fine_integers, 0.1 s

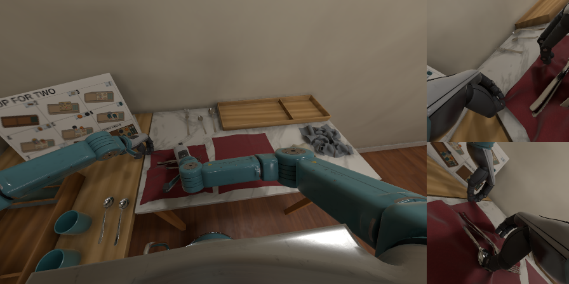R 454 82 870, 31 8 -95, 92 23 32, 60, tips 15 9 124, 21 84 125, 4 84 125. L 513 229 871, 1 -9 -100, -98 20 -2, 0, tips 16 -42 121, 21 -56 123, 4 -57 124. Base. Camera 127 -9 1402, 60 -8 -79, -13 -99 0
45416,8174,86951,17942,23022,3731,6014,1518,903,12380,2118,8427,12516,411,8406,12508,51316,22861,87078,19484,-23964,1134,0,1588,-4184,12139,2126,-5583,12344,390,-5692,12370,0,0,0

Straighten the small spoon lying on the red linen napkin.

45183,7659,86849,17938,23018,3728,6154,1460,754,12376,2111,8380,12516,417,8385,12514,51316,22846,87042,19494,-23948,1103,39,1619,-4421,12061,2105,-5328,12251,387,-5740,12370,-18,8,0
